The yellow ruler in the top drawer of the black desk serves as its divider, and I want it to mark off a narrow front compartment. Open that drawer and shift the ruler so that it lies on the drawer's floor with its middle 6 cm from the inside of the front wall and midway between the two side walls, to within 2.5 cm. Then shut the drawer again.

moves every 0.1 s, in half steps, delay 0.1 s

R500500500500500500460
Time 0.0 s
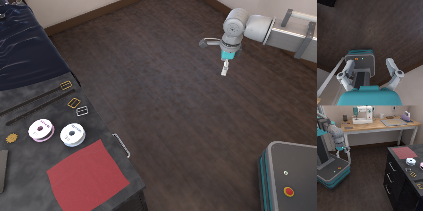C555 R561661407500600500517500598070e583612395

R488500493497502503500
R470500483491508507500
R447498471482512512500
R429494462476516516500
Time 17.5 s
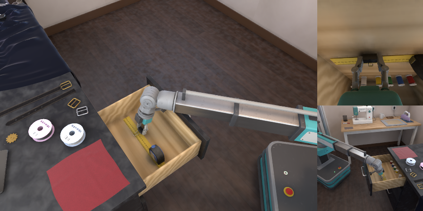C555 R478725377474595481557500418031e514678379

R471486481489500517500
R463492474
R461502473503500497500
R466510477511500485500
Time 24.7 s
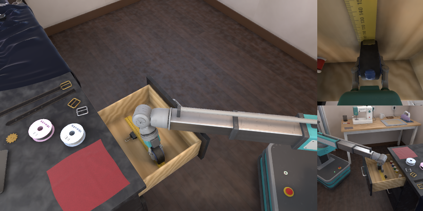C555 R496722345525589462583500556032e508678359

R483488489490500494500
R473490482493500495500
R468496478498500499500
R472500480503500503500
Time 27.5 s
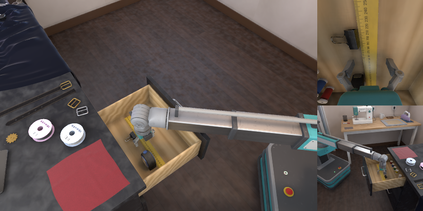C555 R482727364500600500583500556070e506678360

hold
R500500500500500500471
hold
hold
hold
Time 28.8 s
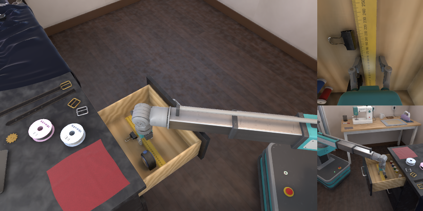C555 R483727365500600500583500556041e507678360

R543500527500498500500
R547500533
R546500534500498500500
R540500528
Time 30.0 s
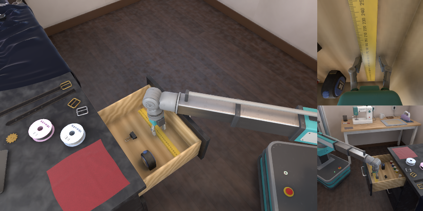C555 R498726376513597481582500557041e516678377

R499486502480498485500
R499492502490500494500
hold
R500498500
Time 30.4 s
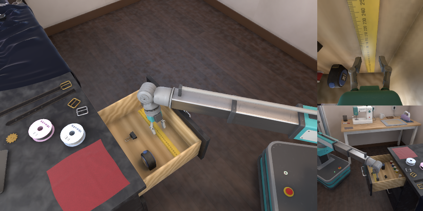C555 R497724376521593469582500558041e511678383

hold
hold
R488498497491502507460
R474494494481504514500
R466488492477506519500
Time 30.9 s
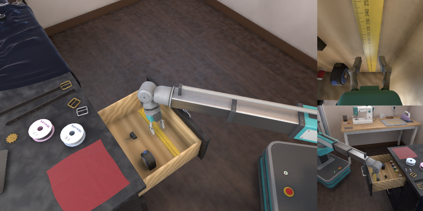C555 R495723376518592465582506556039e511678384

R460484492473506523500
R460478492470506524500
R462474493470508524500
R464470494472508525500
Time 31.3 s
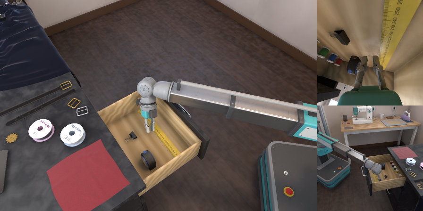C555 R487719374501584446582531549008e510678391

R466466494473506523500
R470462498471506523500
R474456500468508524500
R478454502468508524500
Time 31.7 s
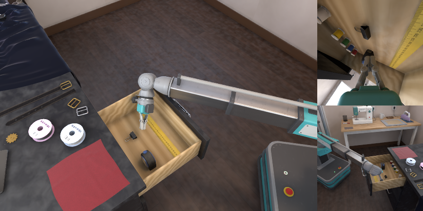C555 R480712373484569430576554535000e511678397

R483452504469506522500
R488448508469506522500
R494446510469508522500
R501444513469508522500
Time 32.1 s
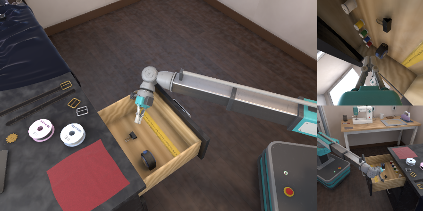C555 R476701374470547417567572517000e513678404

R508442518470508524500
R518442529472510525500
R533444535476510527500
R550452547483514530500
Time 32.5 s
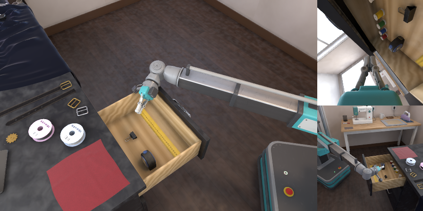C555 R479689379458522412553585496000e520678410

R567460558491518531500
R578476563501518529500
R582490564510520524500
R581504566518522518500
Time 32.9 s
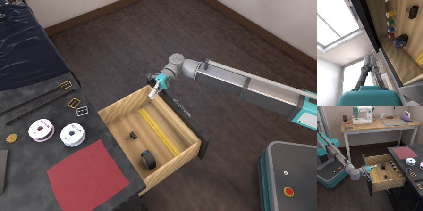C555 R494682392444508418532594487000e540678419

R579518565524520514500
R565530557530518506500
R550542547531518498500
R530548536532516492500
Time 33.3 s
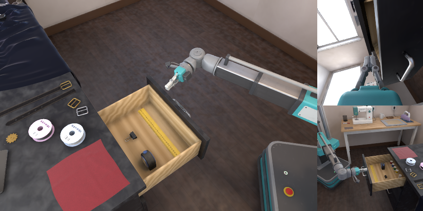C555 R509687406431518430523597502000e561678425

R516554528532514485500
R499556519531512483500
R489554511530510480500
R478542500525508482500
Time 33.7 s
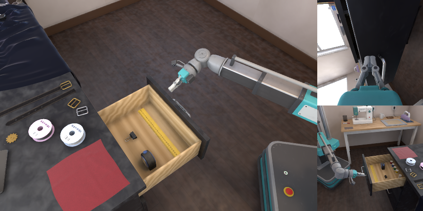C555 R512698411428540444534591521000e567678424

R473526491516506487500
R476514486
R478506484
R473500482
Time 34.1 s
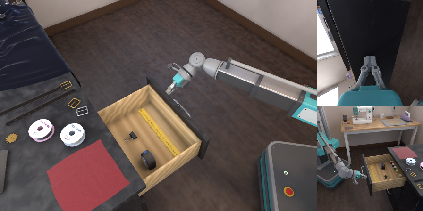C555 R506703409429551451542586529000e562678420

R464500476
R446500463
R434500455
R423500446500500500500
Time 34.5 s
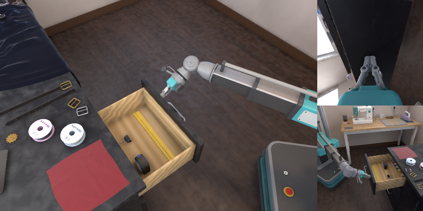C555 R498703404429551451542586529000e556678416

R415500443
R412498440
R412498440
R414498441
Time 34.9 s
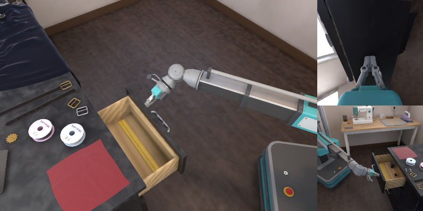C555 R481703392429551451542586529000e540678406

R414498441
R414498441
R414498441
R419498445
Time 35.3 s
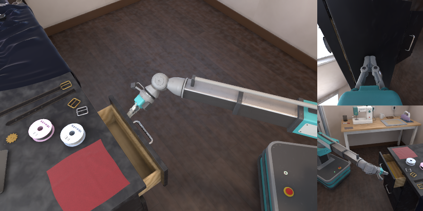C555 R464703380429551451542586529000e524678396

R427498450
R441498460
R455498468
R466498477
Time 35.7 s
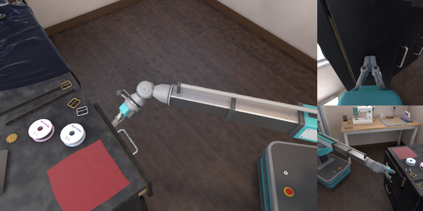C555 R451703370430551451542586529000e510678387

R471498481
R478498484
R483498489
R487498490
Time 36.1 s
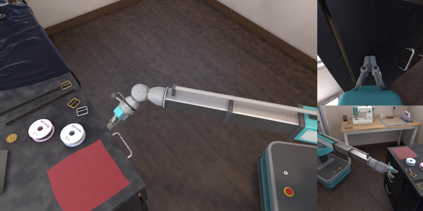C555 R446703367430551451542586529000e505678384

R488498493
R488498493
R488498493
R488498493
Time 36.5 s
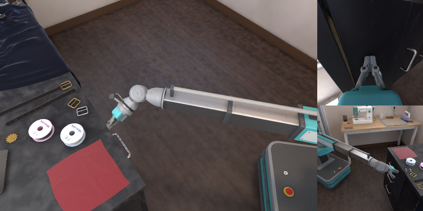C555 R445703366430551451542586529000e503678383

R490498494
hold
R490498494
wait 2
R507498505500500500540
R527498518500500500540
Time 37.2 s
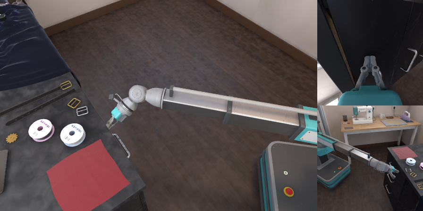C555 R444703366430551451542586529000e503678383

R549498533500500500540
R562498543500500500540
R568498545500500500540
R564498544500500500540
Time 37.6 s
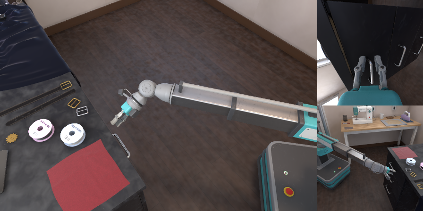C555 R455703374429551451542586529026e512678388

R552500537500500500540
R537500526
R519500512
hold
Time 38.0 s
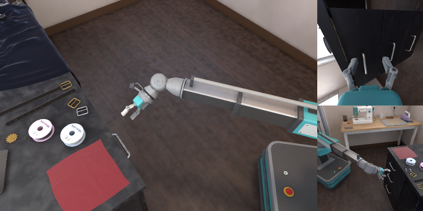C555 R466703381429551451542586529061e523678395

hold
hold
hold
hold
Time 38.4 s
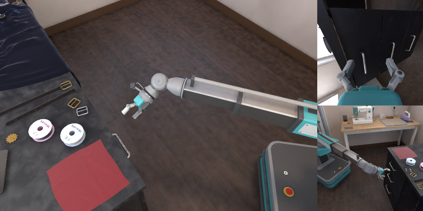C555 R466703381429551451542586529070e523678396

hold
hold
hold
hold
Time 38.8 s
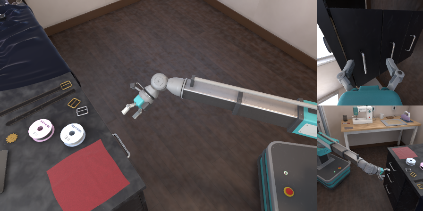C555 R466703381429551451542586529070e523678395

hold
hold
hold
hold
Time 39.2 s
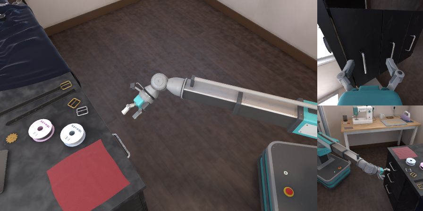C555 R466703381429551451542586529070e523678395

done
